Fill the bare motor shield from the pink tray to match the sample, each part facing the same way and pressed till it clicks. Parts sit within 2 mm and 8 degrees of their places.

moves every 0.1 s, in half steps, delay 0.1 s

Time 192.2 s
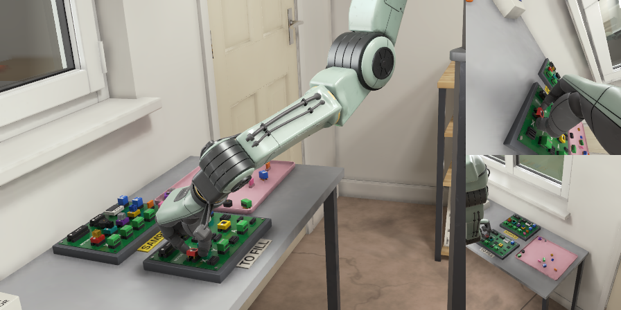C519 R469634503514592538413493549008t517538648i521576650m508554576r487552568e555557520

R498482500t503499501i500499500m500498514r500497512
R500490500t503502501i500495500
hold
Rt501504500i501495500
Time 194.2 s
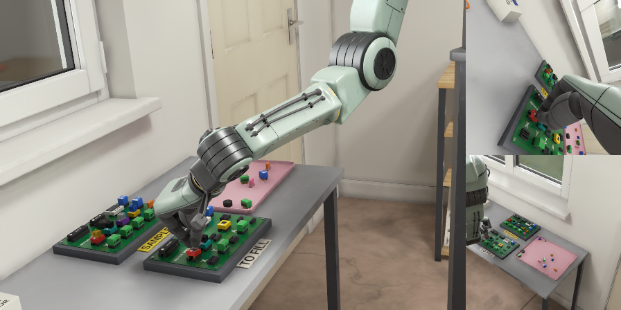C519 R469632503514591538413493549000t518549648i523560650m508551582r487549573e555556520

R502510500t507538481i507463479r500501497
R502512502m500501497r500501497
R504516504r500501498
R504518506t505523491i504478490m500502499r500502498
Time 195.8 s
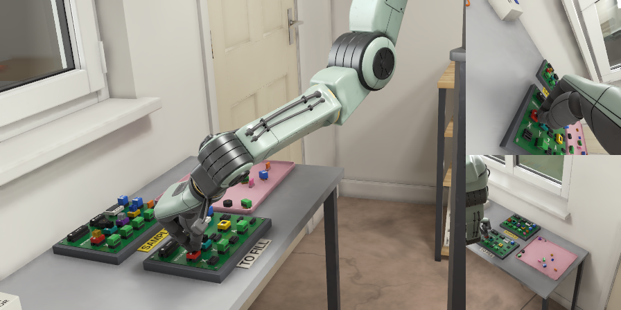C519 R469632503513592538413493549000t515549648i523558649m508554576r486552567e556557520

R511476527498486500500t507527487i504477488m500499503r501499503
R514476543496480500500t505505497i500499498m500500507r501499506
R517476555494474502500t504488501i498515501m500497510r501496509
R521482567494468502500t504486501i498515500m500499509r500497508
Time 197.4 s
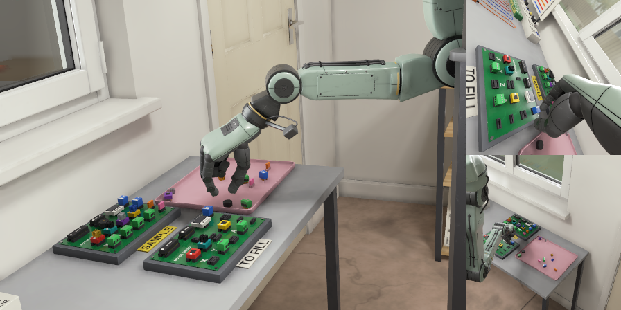C519 R486625551487597523405494471009t520536648i521576650m508552589r487548580e606564543

R525518551496476498500
R525520551496476498500
R524520549498476498500
R524524549498478498500
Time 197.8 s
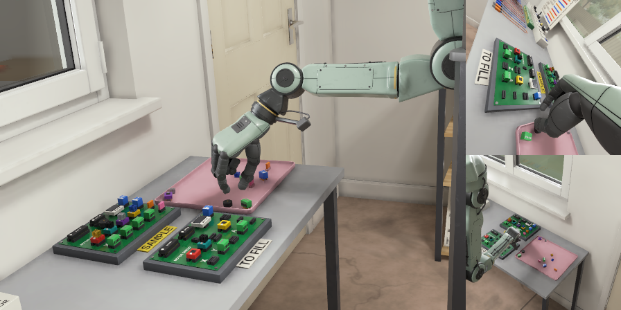C519 R491629562484597517411494454009t520536648i521576650m508552589r487548580e603564539

R520526541498482496500
R511522523500488496500
R504514506
hold
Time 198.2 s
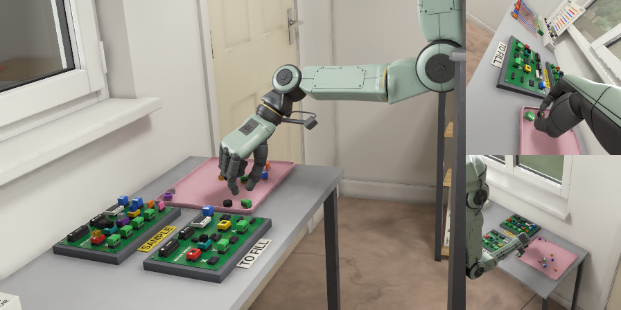C519 R495634569484598514417494444009t520536648i521576650m508552589r487548580e599565539

R500502500
hold
hold
R504508494
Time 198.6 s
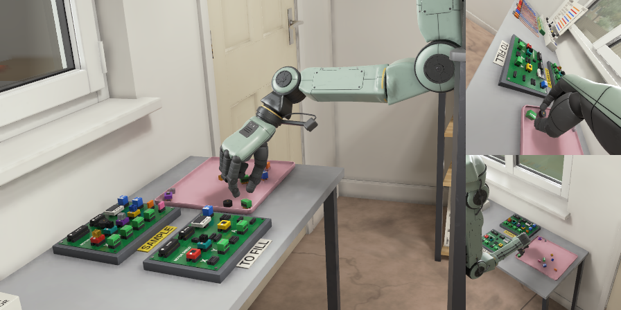C519 R495634569484598514417495444009t520536648i521576650m508552589r487548580e599565539

R509516486500498500500
R507522488
R502524498t500501500
R500522502t500504500i500497500
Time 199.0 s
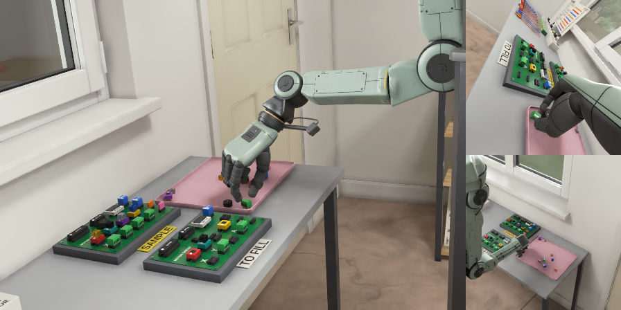C519 R496638567484598514418495443009t520536648i521576650m508552589r487548580e600565539

R500514500
Rt500504500i500496500
Rt499503500i500496500
Rt499503500
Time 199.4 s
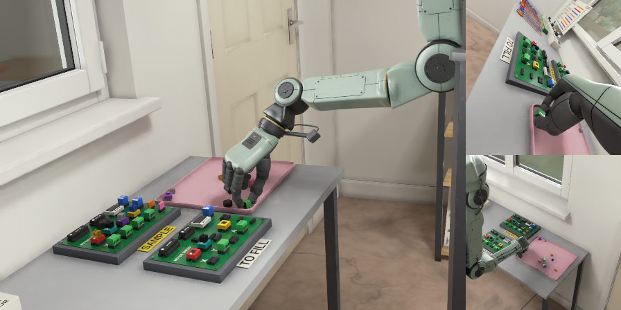C519 R496640567484598514418495443003t520540648i521573650m508552589r487548580e600565539

Rt500501499i500499499
Rt501505498i501495498m500500498r500500498
R498492498500498500500t502509497i502491497m500500496r500500496
R498482492500492500500t501510497
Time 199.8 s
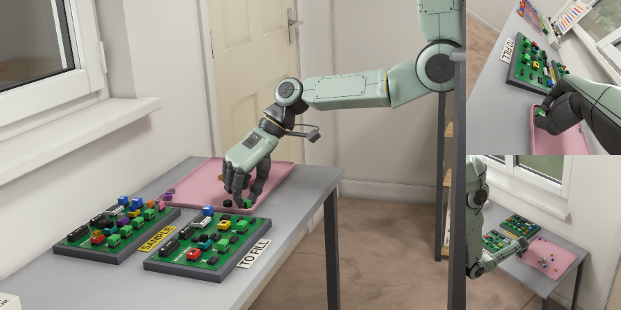C519 R496640567484598514418495443002t520541648i521571649m508552588r487548579e600565539

R493470474500476500500i501491497m500500496r500500496
R488462451500460500500m500500496r500500497
R483452433500444500500m500500496r500500497
R480450421498432498500t502509498m500500496r500500497
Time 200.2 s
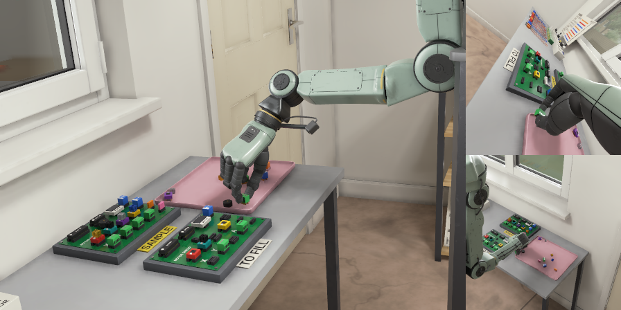C519 R494633560481598511433495426001t519541648i521571649m508552583r487548574e597565542

R478464417498428498500
R478484417498428500500m500500496r500501497
R476494415498426500500
R476498415498426498500
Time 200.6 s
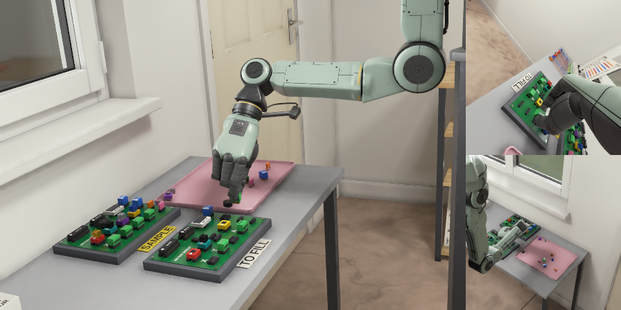C519 R489627541478598500480496402001t520541648i521571649m508552579r487549570e583566547

R476500415498428498500m500501498r500501498
R476500415496428498500
R476498415496428498500
R476498415498428500500m500501499r499502499
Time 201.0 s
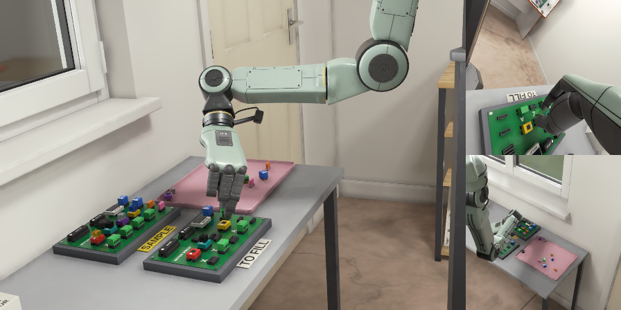C519 R485627522482598489534496406001t520541648i521571649m508553576r487550568e562562547

R476498417498428500500
R478500419498432498500
R481504433500446498500
R486510451500460500500
